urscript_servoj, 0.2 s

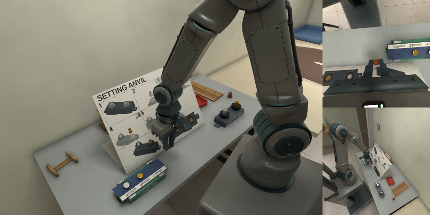R joints -34 16 -20 140 12 25 14, 366 85 80, 0 0 -100, 19 98 0, 18. Torso joints 549. Base. Camera 38 530 647, 51 -63 -59, -79 -61 -2
servoj([-0.5957, 0.2845, -0.3498, 2.4420, 0.2167, 0.4429, 0.2519])
rq_move(212)
set_torso([0.549])
set_base([0.000, 0.000, 0.0000])

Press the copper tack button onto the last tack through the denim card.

servoj([-0.6896, 0.3296, -0.3180, 2.3763, 0.2333, 0.4614, 0.3681])
rq_move(254)
set_base([0.000, 0.000, -0.0002])
